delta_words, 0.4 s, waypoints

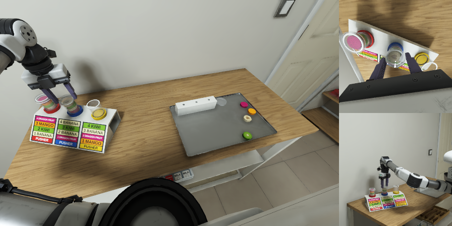R -403 349 383, -1 100 1, 91 0 41, 53. Base. Head -15 49. Camera 506, 0 75 66, 100 0 0

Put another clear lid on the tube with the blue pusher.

R up 6 tipaway 0 close 5
